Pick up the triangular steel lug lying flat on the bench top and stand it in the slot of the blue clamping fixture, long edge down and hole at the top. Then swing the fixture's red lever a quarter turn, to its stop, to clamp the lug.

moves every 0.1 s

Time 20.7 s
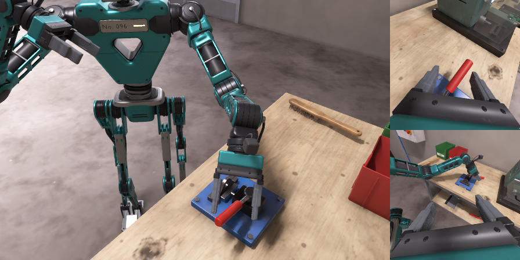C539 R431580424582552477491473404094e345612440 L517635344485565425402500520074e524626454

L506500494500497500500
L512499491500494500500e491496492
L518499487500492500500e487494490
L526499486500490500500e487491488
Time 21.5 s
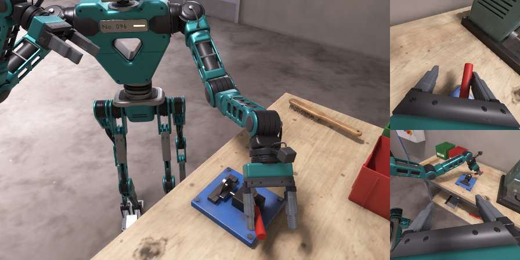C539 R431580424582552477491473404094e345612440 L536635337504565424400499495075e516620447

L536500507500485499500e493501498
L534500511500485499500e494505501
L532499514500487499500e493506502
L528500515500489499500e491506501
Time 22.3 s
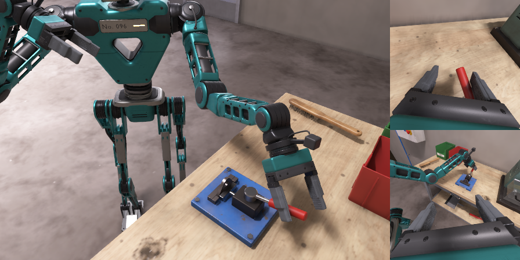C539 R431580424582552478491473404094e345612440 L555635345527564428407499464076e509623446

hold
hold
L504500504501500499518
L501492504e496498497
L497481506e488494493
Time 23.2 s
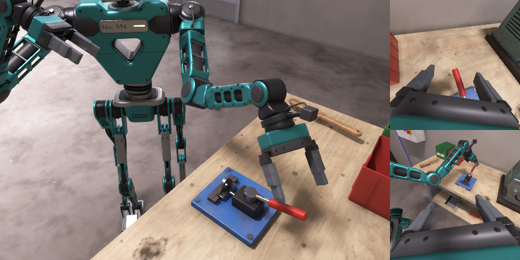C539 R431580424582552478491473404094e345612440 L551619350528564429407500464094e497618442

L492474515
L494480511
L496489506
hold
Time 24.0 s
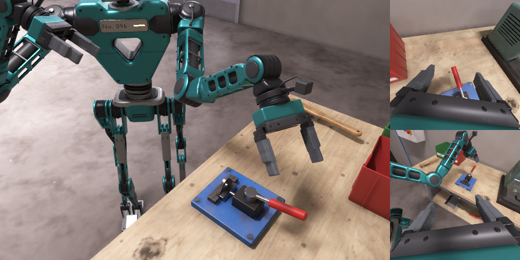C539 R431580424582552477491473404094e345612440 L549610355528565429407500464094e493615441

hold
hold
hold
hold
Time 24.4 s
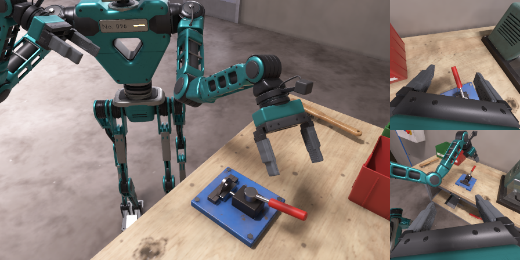C539 R431580424582552477491473404094e345612440 L549610355528565429407500464094e494615441

done
